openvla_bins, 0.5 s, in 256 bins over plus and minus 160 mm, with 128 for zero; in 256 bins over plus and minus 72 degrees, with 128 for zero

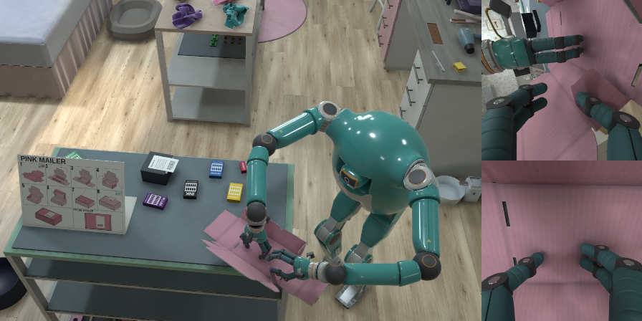R 54 343 1872, 0 69 72, 82 41 -40, 50, tips 0 -34 145, 12 33 146, -12 33 146. L 117 371 1745, -85 -3 53, 23 88 41, 40, tips 0 29 145, 12 -28 147, -12 -28 146. Base. Camera 2467, 0 -68 -73

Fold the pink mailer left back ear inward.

128 128 128 128 128 128 108 128 128 128 128 128 128 128 128 128 115 134 132 128 128 128 79 128 128 129 128 128 128 128 128 128 128 128 128
